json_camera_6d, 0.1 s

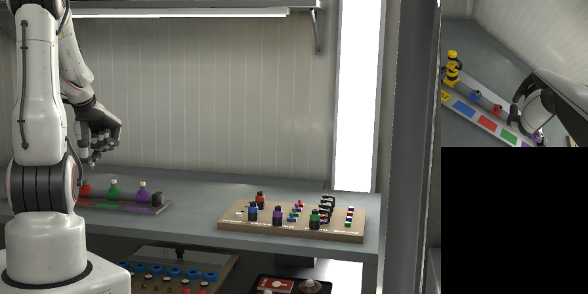R -362 48 1634, -1 98 18, 24 -18 95, 0, tips 24 52 155, 26 80 157, 9 64 89, -15 60 80, -31 59 72. Base. Camera 472, 1 -98 -19
{"arm": {"position": [-0.362, 0.048, 1.634], "rotation": [-0.970, -0.053, 0.236, 0.242, -0.176, 0.954], "gripper": 0.000, "thumb": [0.024, 0.052, 0.155], "index": [0.026, 0.080, 0.157], "middle": [0.009, 0.064, 0.089], "ring": [-0.015, 0.060, 0.080], "little": [-0.031, 0.059, 0.072]}, "base": [0.000, 0.000, 0.000]}

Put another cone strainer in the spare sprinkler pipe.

{"arm": {"position": [-0.377, 0.057, 1.641], "rotation": [-0.962, -0.058, 0.268, 0.274, -0.177, 0.945], "gripper": 0.001, "thumb": [0.025, 0.060, 0.151], "index": [0.028, 0.071, 0.153], "middle": [0.009, 0.065, 0.089], "ring": [-0.015, 0.060, 0.080], "little": [-0.030, 0.059, 0.073]}, "base": [0.000, 0.000, 0.000]}
